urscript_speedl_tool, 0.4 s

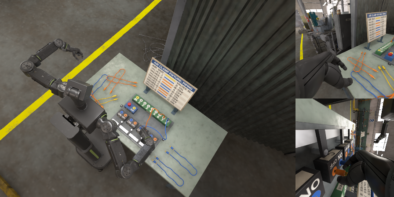R 131 1580 426, 33 71 62, -88 0 47, 13, tips 12 21 105, 13 58 105, 5 37 62, -8 34 55, -18 33 50. L -445 1371 984, 34 82 -46, -80 0 -60, 14, tips 13 -20 105, 13 -58 106, 6 -36 62, -8 -34 55, -18 -33 50. Base. Camera 1652, 9 90 42, 100 -10 0

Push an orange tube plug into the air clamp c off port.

speedl(in_tool([-0.006, 0.001, 0.002, 0.00, 0.00, 0.00]), a=5) # right
rq_move(243) # right
set_thumb([0.000, 0.015, 0.000]) # right
set_index([0.001, -0.018, 0.001]) # right
set_middle([0.000, 0.000, 0.000]) # right
set_ring([0.000, 0.000, 0.000]) # right
set_little([0.000, 0.000, 0.000]) # right
speedl(in_tool([0.000, 0.000, 0.000, 0.00, 0.00, 0.00]), a=5) # left
rq_move(210) # left
set_thumb([0.000, 0.000, 0.000]) # left
set_index([0.000, 0.000, 0.000]) # left
set_middle([0.000, 0.000, 0.000]) # left
set_ring([0.000, 0.000, 0.000]) # left
set_little([0.000, 0.000, 0.000]) # left
set_base([0.000, 0.000, 0.000])
